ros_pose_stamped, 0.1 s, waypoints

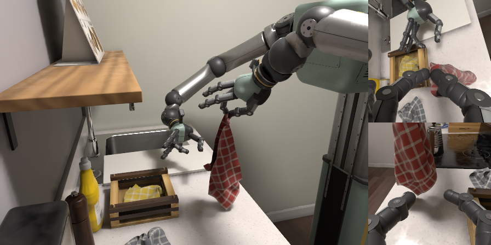R 540 -55 1068, -13 97 -20, 99 15 4, 35, tips 0 -27 145, 23 101 130, 0 26 147, -23 103 129. L 475 93 1245, 24 -67 -70, -87 17 -47, 0, tips 0 10 145, 23 -78 145, 0 -6 146, -23 -79 145. Base. Camera 774 753 1465, -23 -91 -33, -97 25 -1
right_pose: {position: {x: 0.5398, y: -0.0546, z: 1.0684}, orientation: {x: -0.497, y: -0.595, z: -0.424, w: 0.468}}
right_gripper: {position: 0.0353}
right_thumb: {thumb_x: 0.0000, thumb_y: -0.0270, thumb_z: 0.1448}
right_index: {index_x: 0.0230, index_y: 0.1013, index_z: 0.1305}
right_middle: {middle_x: 0.0000, middle_y: 0.0260, middle_z: 0.1465}
right_ring: {ring_x: -0.0230, ring_y: 0.1030, ring_z: 0.1287}
left_pose: {position: {x: 0.4754, y: 0.0928, z: 1.2453}, orientation: {x: 0.523, y: -0.760, z: 0.374, w: 0.098}}
left_gripper: {position: 0.0000}
left_thumb: {thumb_x: 0.0000, thumb_y: 0.0104, thumb_z: 0.1446}
left_index: {index_x: 0.0230, index_y: -0.0775, index_z: 0.1448}
left_middle: {middle_x: 0.0000, middle_y: -0.0064, middle_z: 0.1464}
left_ring: {ring_x: -0.0230, ring_y: -0.0795, ring_z: 0.1448}
base: {forward: 0.0000, left: 0.0000, turn_left: 0.000}

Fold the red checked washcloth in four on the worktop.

right_pose: {position: {x: 0.5350, y: -0.0534, z: 1.0664}, orientation: {x: -0.492, y: -0.601, z: -0.412, w: 0.476}}
right_gripper: {position: 0.0350}
right_thumb: {thumb_x: 0.0000, thumb_y: -0.0274, thumb_z: 0.1449}
right_index: {index_x: 0.0230, index_y: 0.1032, index_z: 0.1292}
right_middle: {middle_x: 0.0000, middle_y: 0.0257, middle_z: 0.1466}
right_ring: {ring_x: -0.0230, ring_y: 0.1026, ring_z: 0.1281}
left_pose: {position: {x: 0.4785, y: 0.0955, z: 1.2453}, orientation: {x: 0.466, y: -0.796, z: 0.365, w: 0.125}}
left_thumb: {thumb_x: 0.0000, thumb_y: -0.0167, thumb_z: 0.1289}
left_middle: {middle_x: 0.0000, middle_y: 0.0331, middle_z: 0.1178}
left_ring: {ring_x: -0.0230, ring_y: -0.0799, ring_z: 0.1445}
base: {forward: -0.0006, left: 0.0000, turn_left: 0.000}
